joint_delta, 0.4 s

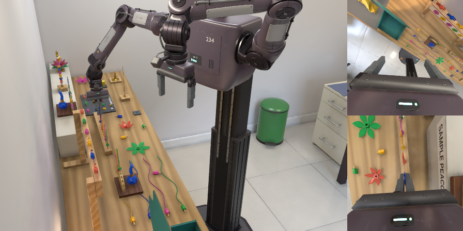R joints 61 94 -123 72 -22 36 20, 228 -610 119, 18 30 -94, 88 -48 1, 4. L joints 149 27 -127 104 -75 48 156, 452 145 559, 0 0 -100, 0 -100 0, 110. Torso joints 924. Base. Camera 1202 837 1083, -63 -59 -50, -68 73 0

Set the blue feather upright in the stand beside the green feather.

R512625638625321446421496 L500501500501500500500500 B500500500
